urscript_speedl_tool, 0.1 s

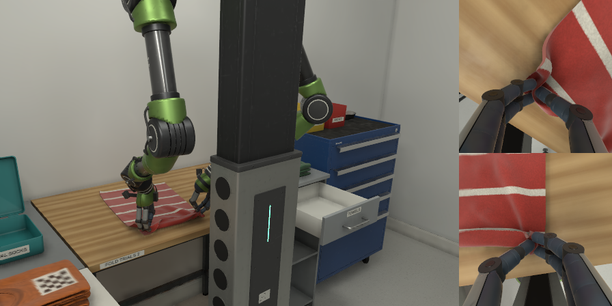R -89 647 1450, -20 95 24, 84 4 54, 0, tips 0 -10 146, 12 3 147, -12 4 147. L -268 674 1340, 0 100 -1, 25 1 97, 0, tips 0 8 145, 12 -7 146, -12 -6 146. Base. Camera 1497, 1 28 96, 100 -3 0

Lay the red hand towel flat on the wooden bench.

speedl(in_tool([0.000, 0.000, 0.000, 0.00, 0.00, 0.00]), a=5) # right
rq_move(255) # right
set_thumb([0.000, 0.000, 0.000]) # right
set_index([0.000, 0.000, 0.000]) # right
set_middle([0.000, 0.000, 0.000]) # right
speedl(in_tool([0.000, 0.000, 0.000, 0.00, 0.00, 0.00]), a=5) # left
rq_move(204) # left
set_thumb([0.000, 0.117, 0.023]) # left
set_index([0.000, -0.107, 0.019]) # left
set_middle([0.000, -0.104, 0.014]) # left
set_base([0.000, 0.000, 0.00])
